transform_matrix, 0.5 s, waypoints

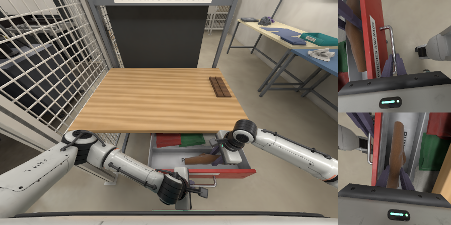R 344 -222 797, -1 10 -100, 100 0 -1, 36. L 239 -106 748, 15 -40 -90, -99 0 -17, 12. Base. Head 0 49. Camera 149 0 1372, 66 0 -75, 0 -100 0
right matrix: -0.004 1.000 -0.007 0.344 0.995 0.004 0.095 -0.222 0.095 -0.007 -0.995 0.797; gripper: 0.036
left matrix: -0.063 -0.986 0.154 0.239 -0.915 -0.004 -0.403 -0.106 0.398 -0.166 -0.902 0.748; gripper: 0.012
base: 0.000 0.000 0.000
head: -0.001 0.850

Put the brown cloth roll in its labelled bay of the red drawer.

right matrix: -0.004 1.000 -0.006 0.341 0.995 0.005 0.096 -0.221 0.096 -0.006 -0.995 0.780; gripper: 0.027
left matrix: -0.064 -0.986 0.155 0.239 -0.915 -0.004 -0.403 -0.106 0.398 -0.168 -0.902 0.748; gripper: 0.001
head: -0.001 0.849
